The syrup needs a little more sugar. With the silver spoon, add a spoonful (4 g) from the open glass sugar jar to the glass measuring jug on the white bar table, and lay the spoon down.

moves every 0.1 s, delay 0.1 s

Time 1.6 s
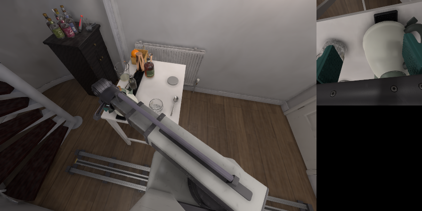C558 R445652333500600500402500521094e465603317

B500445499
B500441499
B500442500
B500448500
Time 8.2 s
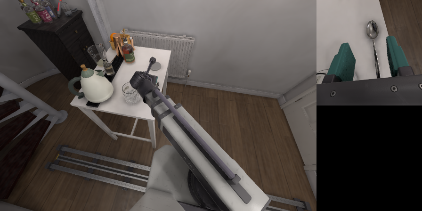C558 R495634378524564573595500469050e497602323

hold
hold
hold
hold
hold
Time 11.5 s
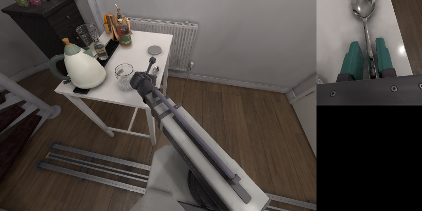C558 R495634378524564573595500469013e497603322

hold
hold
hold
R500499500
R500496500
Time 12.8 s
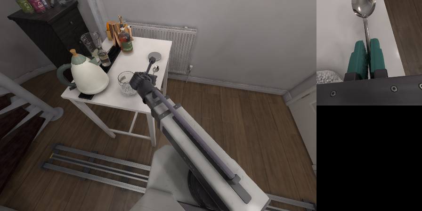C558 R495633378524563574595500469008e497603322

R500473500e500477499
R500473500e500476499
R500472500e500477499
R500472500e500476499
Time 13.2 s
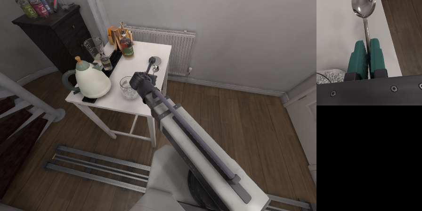C558 R495633378524563574595500469008e497603322

R500472500e500476499
R500472500e500476499
R500473500e500476499
R500473500e500476499
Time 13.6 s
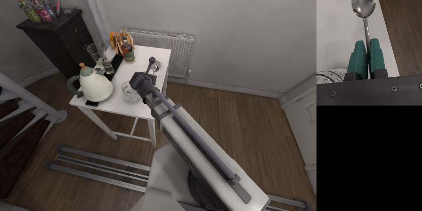C558 R495634378524563574595500469008e497604322

R500472500e500477499
R500472500e500477499
R500472500e500477499
R500473500e500476500
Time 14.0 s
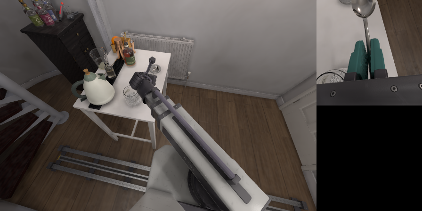C558 R495633378524563574595500469008e497603322

R500476500e500476501
R500482500e501479502
R500488500e500487501
hold
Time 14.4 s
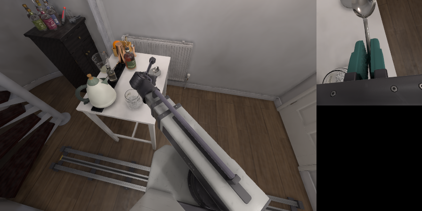C558 R495634378524564573595500469008e497603322

hold
hold
R496500496
R490500492
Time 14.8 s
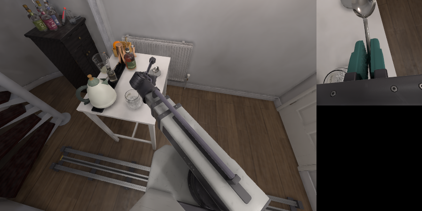C558 R494634377524564573595500469008e497603322

R480501484499500500500
R470503477498500501500
R462505470496500501500
R456507467495500502500
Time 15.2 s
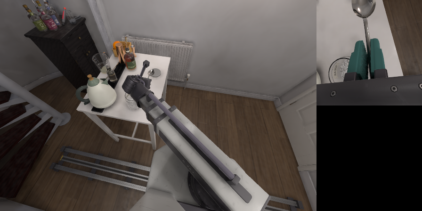C558 R483635369524566571595500468008e488603316

R454509466493500502500
R453511466491500503500
R454514467489500504500
R455516469486500505500
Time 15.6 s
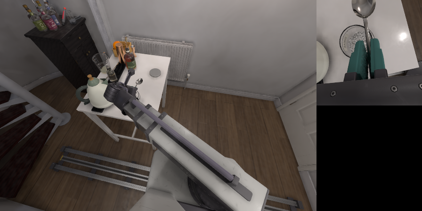C558 R462640354521576562595500468008e474603309

R464518477483499506500
R475519486481499507500
R489518498480500507500
R499516506480500507500
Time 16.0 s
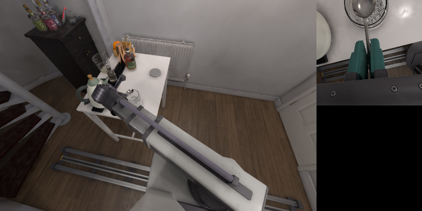C558 R454647349513591540595500469008e467603312

R503513512480500506500
R505510513481500506500
R504508512481500506500
R503505510481500507500
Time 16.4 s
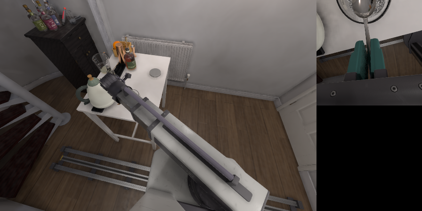C558 R455651354505599514595500469008e470603328

R503503510481500506500
R503501509482500506500
R503499508481500506500
R502496508481500506500
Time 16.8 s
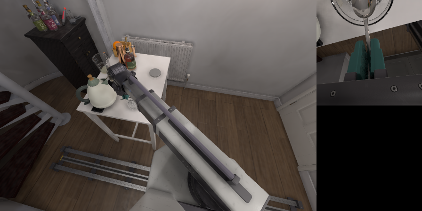C558 R457651358496599487595500469008e474603342

R502494507481500506500
R502492506482500506500
R502490505483500506500
R502490505485500505500
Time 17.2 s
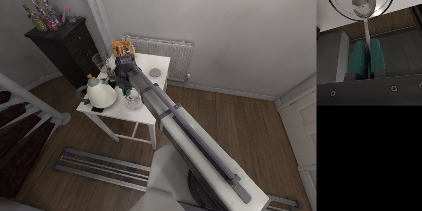C558 R457648360488593466595500469008e477603356

R501492503489500503500
R501495502493500502500
hold
R500499500
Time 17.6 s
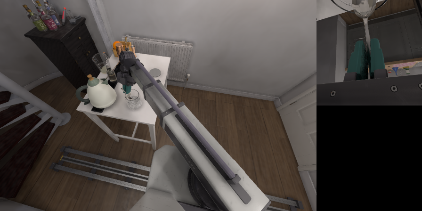C558 R458646361485588456595500469008e478603361

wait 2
R500502500
R500509500e500509500
R500518500e500517500
R500524500e500523500
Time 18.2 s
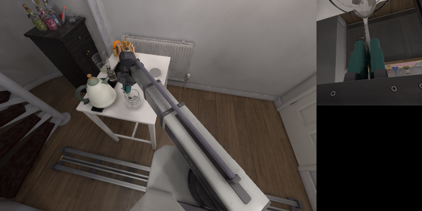C558 R458646361485588456595500469008e478602361

R500525500e500524500
R500521500e500522501
R500513500e500514501
R500505500
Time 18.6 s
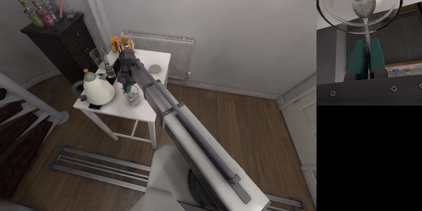C558 R458646361485588456595500469008e478603361

hold
hold
hold
R500501501501500500500
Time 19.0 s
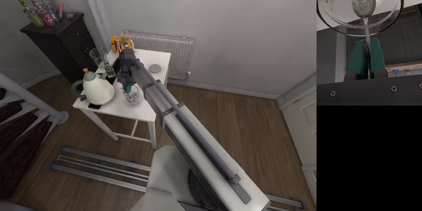C558 R458646361485589456595500469008e478603361

R500503501503500499500
R500504502505500498500
R500505502507500498500
R501506502508501497500
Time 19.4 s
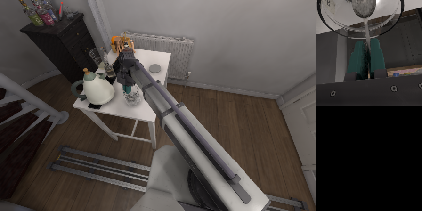C558 R458648361487592463595500469008e478603359

R501506502508501497500
R501505502508500497500
R501505503508500497500
R501504502509500497500
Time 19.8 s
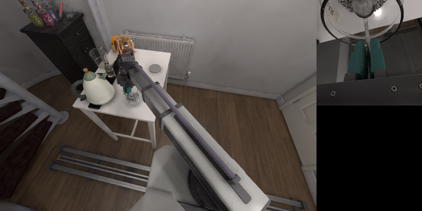C558 R458650362491596473595500468008e477603355

R500504501509500498500
R500503501508500498500
R500503501508500497500
R500502501508500497500
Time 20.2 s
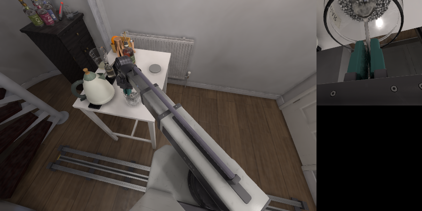C558 R458651363494598483595500468008e476603351

R500502500509500497500
R500501500508500497500
R500501500508500498500
R500501499508500498500
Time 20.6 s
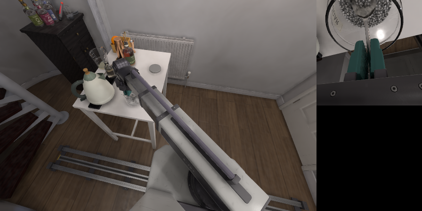C558 R458651363498600495595500468008e474603346

R500501498508500497500
R499500498507500498500
R499500499505500499500
R500500499
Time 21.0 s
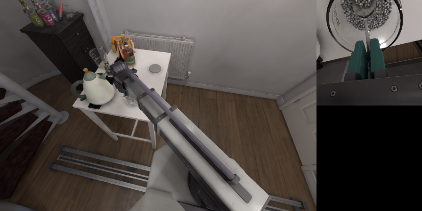C558 R458652362501600504595501468008e473603341

hold
hold
hold
R500499500
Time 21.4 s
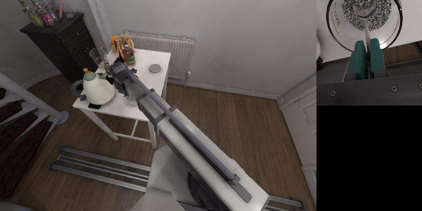C558 R458652362501600505595501468008e473603340

R500494500e499494501
R500487500e499487501
R500482500e499483500
R500484500e499484500
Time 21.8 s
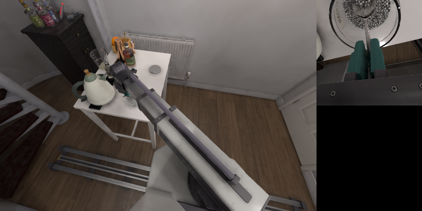C558 R458652362501600505595501468008e473603341

R500491500e499491500
hold
hold
hold
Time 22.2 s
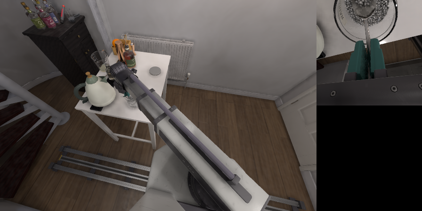C558 R458652362501600505595501468008e473603340

hold
R500500499502500499500
R499500497504500498500
R498499494508500497500
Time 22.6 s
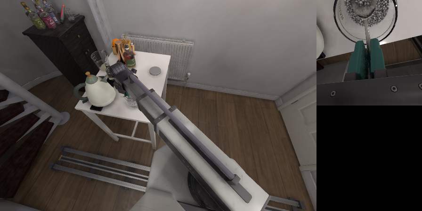C558 R458651362502600507595500468008e473603339

R497497491512500496500
R497494488516500495500
R496492485518500494500
R495490484518500494500
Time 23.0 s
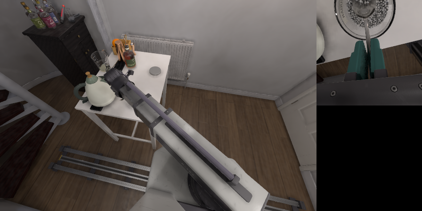C558 R456649357509596527595500468008e470603326

R494489484517500494500
R495488485516500494500
R495487486515500495500
R496488489513500496500
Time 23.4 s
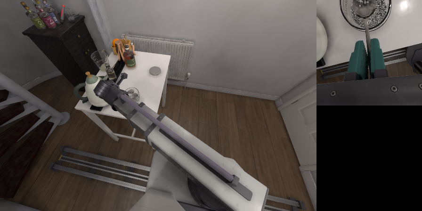C558 R454644350517585551595500468008e466603312

R497488491512500496500
R498488493511500496500
R498487494511500496500
R498487496511500496500
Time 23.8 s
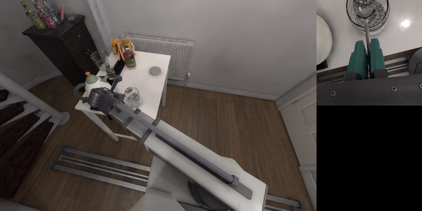C558 R453639347521574563595500468008e464603304

R498488498510500497500
R498488500509500497500
R497487502509500497500
R496487505509500497500
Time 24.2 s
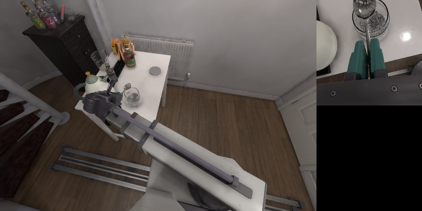C558 R452635347524566571595500468008e462603300

R495487508509499497500
R493488513510498497500
R492487519509496497500
R491487531509492497500
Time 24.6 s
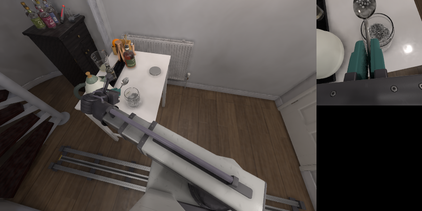C558 R450630353524555580596500471008e459603301

R490487542508488498500
R489492550506485499500
R488496555504483500500
R488498557502482500500
